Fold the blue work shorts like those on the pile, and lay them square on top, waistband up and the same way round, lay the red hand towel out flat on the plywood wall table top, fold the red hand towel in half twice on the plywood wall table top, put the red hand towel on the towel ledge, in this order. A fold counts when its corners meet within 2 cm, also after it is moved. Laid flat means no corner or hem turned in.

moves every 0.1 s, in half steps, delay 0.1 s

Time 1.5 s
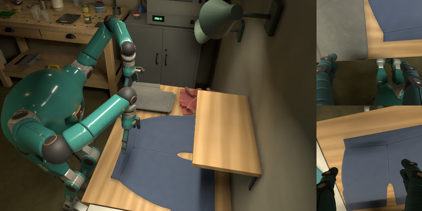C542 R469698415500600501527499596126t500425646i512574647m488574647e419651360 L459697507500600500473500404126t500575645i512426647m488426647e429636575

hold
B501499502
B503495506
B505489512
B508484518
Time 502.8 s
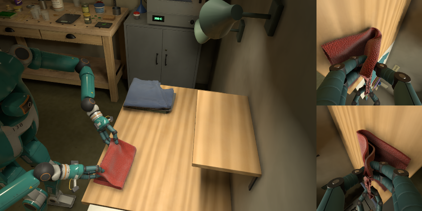C542 R436728390578551536442581511001t500491643i512509645m488510645e329710328 L445726428560552439558419489004t500511645i512489647m488491646e387685535

R490522502500500504500 L492520503500500504500
R490522502502500505500 L494520504502500505500
R493522501502500505500 L494520504502500505500
R495518502500500504500 L496516503500502504500t500486493i500513494m500511495
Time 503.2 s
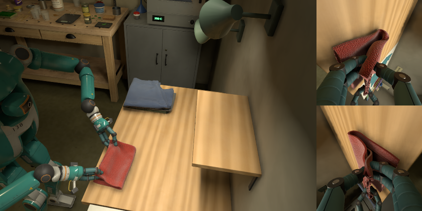C542 R434733391576554537439578511001t500491643i512509645m488510645e328711328 L444730428558554439561422489004t500510645i512489647m488491646e387686535

R496514500501500503500 L497514501t500483492i500515493m500514494
R497508501 L499506502501500503500t500480490i500518492m500516493
Lt500486493i500513494m500512495
Lt500485493i500514494
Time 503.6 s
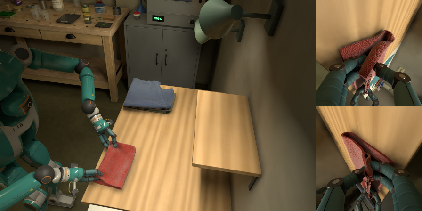C542 R433736391575555537437577512001t500491643i512509645m488510645e327711329 L443733429556556439563423488003t500510645i512489647m488491646e387686535

Lt500488494i500512495m500510495
hold
R497500501 L501500503
R495500502 L503500504
R495500502 L503502504
R495500502 Lt500484493i500514494m500512495
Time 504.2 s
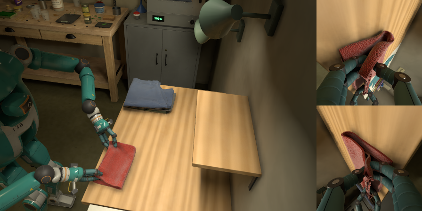C542 R433736391575555537437577512001t500491643i512509645m488510645e327711329 L443733429556556439563423488004t500510645i512489647m488491646e387686535

R494500504e495508506 L500500504t500482491i500517493m500515493
R494500504 L502500505t500479489i500519491m500517492
Lt500477487i500521490m500519491
Lt500474484i500523488m500521489
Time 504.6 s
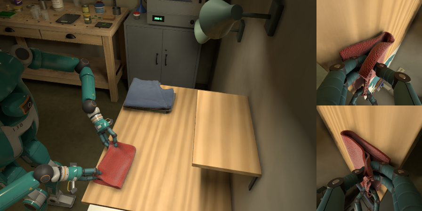C542 R431736392575555537437577512001t500491643i512509645m488510645e326712329 L443733430556556439563424488003t500510645i512489647m488491646e387686536

Lt500473483i500524487m500522488
hold
Li500524488
R502496496 L502494501500500496500t500473484
R504490495499500497500 L503488499499500493500
R509484495498500495500 L505484498497500492500
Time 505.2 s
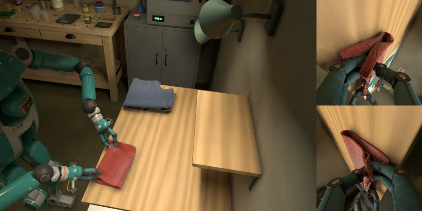C542 R431735392575555537437577512001t500491643i512509645m488510645e326712329 L444732430557555439562423488003t500510644i512489647m488492646e387686536

R512480494498500495500 L508480497497500488500
R512476494499500493500 L508476497498500486500
R512472494500500491500 L508472497498500486500
R512470494498502490500 L508470497497500483500
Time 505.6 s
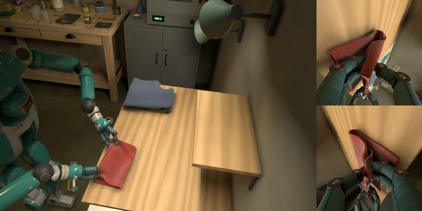C542 R434731391577553537440580511001t500491643i512509645m488510645e328711329 L445728429561549438556418489003t500510644i512489647m488492646e385687536

R512468494498502490500 L508470497495500482500
R511468496498500490500e504498502 L505470498495500482500
R509468495498500490500e502498501 L504470497498500481500m500521489
R506470496499500488500e498500499 L504472497498500481500
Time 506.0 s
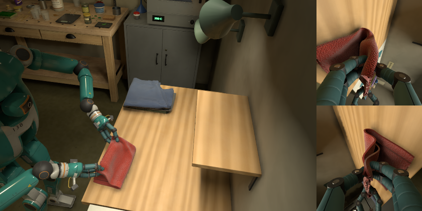C542 R437723391581547535447584510001t500491643i512508645m488510645e329711329 L447721428567538437544410492003t500510645i512489647m488492646e383690537

R505470498497500488500e496502500 L503476499497500483500t500475485i500522489m500519490
R505470498498500486500e497502501 L503474499497500483500t500474485i500523489
R505468498498500486500e496502500 L504472500495500482500t500476487i500521490m500517491
R503472499497500488500e495504502 L503478499495500482500t500481491i500517493m500513494
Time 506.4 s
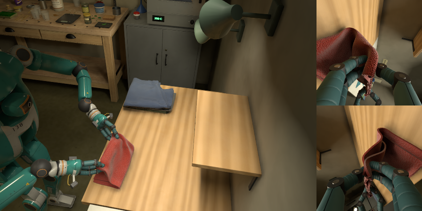C542 R438717390585539535455589508001t500491643i512508645m488510645e328711329 L448714428572528436531405494003t500510645i512489647m488493645e380694537

R503466499498500486500t500525485e496504503 L503474499496500480500t500482491i500516493
R501470498498500486500e495504502 L501476498498502481500t500482491m500512494
R501472498498500486500e495504502 L501474498497500483500t500487494i500512495m500508496
R500470500498500486500e496504503 L500472500497500483500
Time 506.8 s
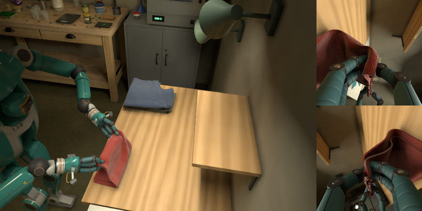C542 R438711390588532534463593507001t500491644i512508645m488510645e328711329 L448710428574517435520402496003t500511645i512489647m488493646e378697536

R500472500497500488500e496504505 L500474500497500483500
R497472501497500488500e493506506 L497476501498500481500
R496470500498500486500e491506505 L496474500496500480500
R493476501498500486500e488508506 L493476501497500483500e474526494
